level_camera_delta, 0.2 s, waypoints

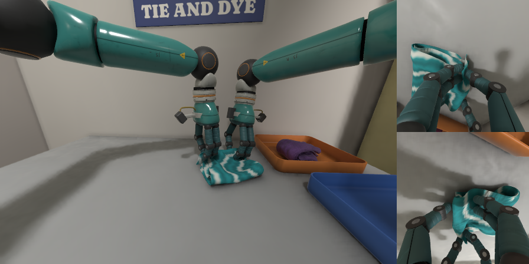R 113 181 379, -14 98 -12, 30 -7 -95, 39, tips 0 -29 145, 12 27 146, -12 27 146. L 23 171 350, 5 100 1, -50 2 86, 1, tips 0 11 147, 12 -7 148, -12 -7 148. Base. Head 6 17. Camera 208, 0 29 96, 100 0 0

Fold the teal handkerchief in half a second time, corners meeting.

R500500500500500500492t500504500i500495500m500496500 L500500500500500500499t500483492i500513494m500513494 B500500500
